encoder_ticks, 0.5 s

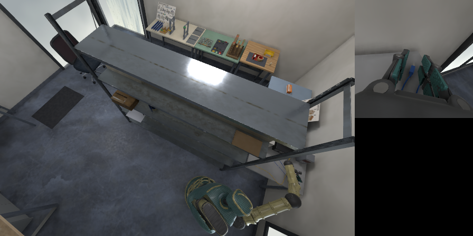R joints 123 13 20 72 92 96 129, 904 -424 72, -8 -93 -37, -100 9 0, 34. Torso joints 417. Base. Camera -221 441 1776, 26 33 -91, 80 -60 2
3445,2190,2281,2866,3090,3139,3520,34,417,0,0,2048

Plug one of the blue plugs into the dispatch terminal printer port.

3435,2202,2279,2873,3094,3135,3536,22,417,0,0,2048
